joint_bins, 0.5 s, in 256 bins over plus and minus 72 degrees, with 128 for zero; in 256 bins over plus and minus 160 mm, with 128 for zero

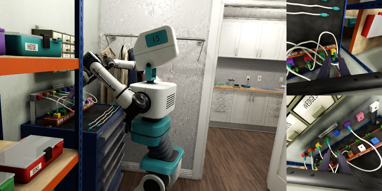R joints 124 28 -102 94 -91 54 -85, 606 -14 220, 66 38 -65, -13 -79 -60, 25. L joints 131 11 -115 79 -76 105 78, 519 176 172, 21 52 -83, -44 80 39, 25. Torso joints 337. Base. Camera -364 1088 427, 39 -90 -18, -91 -41 6

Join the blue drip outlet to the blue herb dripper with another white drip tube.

145 133 118 141 130 162 150 49 136 125 123 131 150 132 84 49 129 128 128 128
